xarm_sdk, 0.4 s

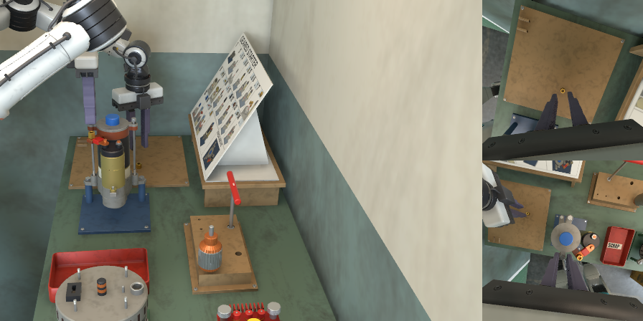R 405 21 250, 0 0 -100, -40 -92 0, 19. L 587 153 77, 0 0 -100, 100 0 0, 26. Base. Camera -68 -1226 846, 52 71 -47, 82 -56 7
right.set_servo_cartesian([404.5, 21.4, 249.6, 179.9, -0.1, -23.4])
right.set_gripper_position(124)
left.set_servo_cartesian([587.4, 152.5, 77.1, -179.9, -0.2, 90.0])
left.set_gripper_position(173)
base.move(0.0, 0.0, 0.0)

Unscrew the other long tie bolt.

right.set_servo_cartesian([404.5, 21.4, 249.6, 179.9, -0.1, -52.8])
right.set_gripper_position(0)
left.set_servo_cartesian([587.5, 152.5, 76.9, -179.8, -0.2, 90.0])
base.move(-0.2, 0.0, 0.0)
